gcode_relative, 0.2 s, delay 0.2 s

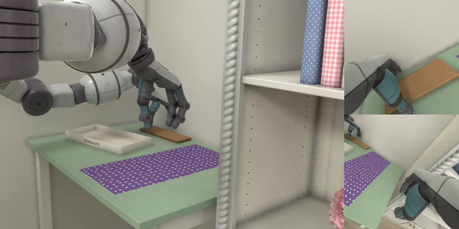R 533 -389 255, 0 0 -100, 100 1 0, 52, tips 22 22 153, 30 94 155, 6 94 154. L 990 254 52, 0 0 -100, -100 -9 0, 110, tips 22 7 153, 30 -123 155, 6 -123 154. Base. Camera -27 -1178 496, 59 78 -22, 80 -60 2

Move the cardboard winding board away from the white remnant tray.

T1 G91 G1 X0.0 Y0.0 Z0.0 A0.0 B0.0 C0.0 S52.1
T2 G91 G1 X0.1 Y0.1 Z-12.7 A0.0 B0.0 C0.0 S110.0
